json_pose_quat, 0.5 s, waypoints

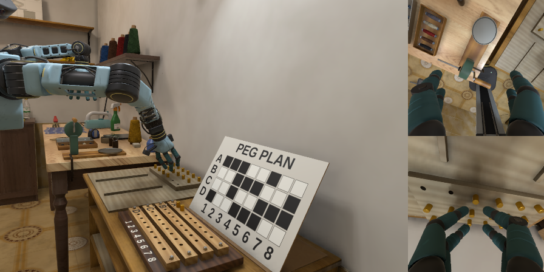R 566 -364 77, 42 -11 -90, 25 97 0, 23, tips 19 -20 131, 19 20 131, -19 20 131, -19 -20 131. L 479 111 340, 0 0 -100, 0 -100 0, 112, tips 19 66 131, 19 -66 131, -19 -66 131, -19 66 131. Base. Camera -326 -1101 383, 83 54 -15, 55 -84 4
{"right": {"position": [0.566, -0.364, 0.077], "rotation": [0.222, 0.123, 0.967, -0.026], "gripper": 0.023, "thumb": [0.019, -0.020, 0.131], "index": [0.019, 0.020, 0.131], "middle": [-0.019, 0.020, 0.131], "ring": [-0.019, -0.020, 0.131]}, "left": {"position": [0.479, 0.111, 0.340], "rotation": [0.000, -1.000, 0.000, 0.001], "gripper": 0.112, "thumb": [0.019, 0.066, 0.131], "index": [0.019, -0.066, 0.131], "middle": [-0.019, -0.066, 0.131], "ring": [-0.019, 0.066, 0.131]}, "base": [0.000, 0.000, 0.000]}

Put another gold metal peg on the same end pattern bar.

{"right": {"position": [0.565, -0.365, 0.051], "rotation": [0.221, 0.122, 0.967, -0.026], "index": [0.019, 0.019, 0.131], "ring": [-0.019, -0.019, 0.131]}}
